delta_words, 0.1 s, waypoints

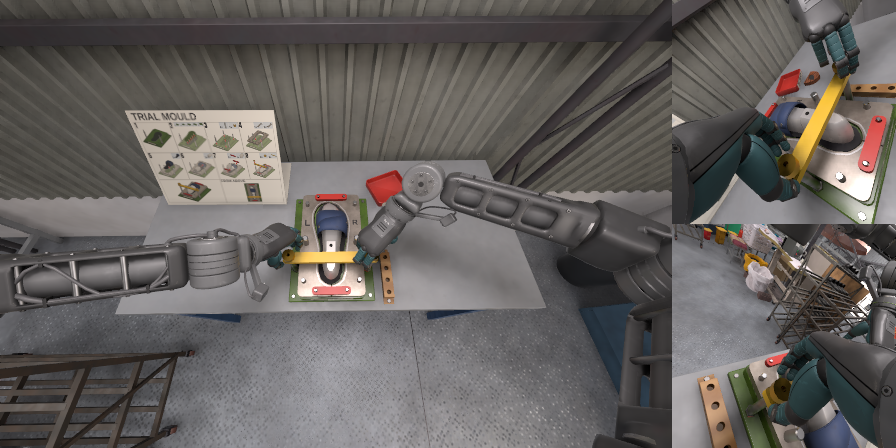R 96 539 187, 0 100 -1, -78 -1 -62, 43, tips 15 18 124, 24 75 125, 6 76 125, -10 40 66. L -121 538 186, 0 100 -1, -56 0 -83, 42, tips 15 -18 124, 23 -75 125, 7 -76 125, -10 -40 66. Base. Head 0 63. Camera 673, 0 89 45, 100 0 0

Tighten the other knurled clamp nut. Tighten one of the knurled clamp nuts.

R right 0 ccw 50 close 1t500502500i500497500m500498500r500501499 L away 1 ccw 39 close 1t500498500i500502500m500503500r500500499 B500500500 E496499
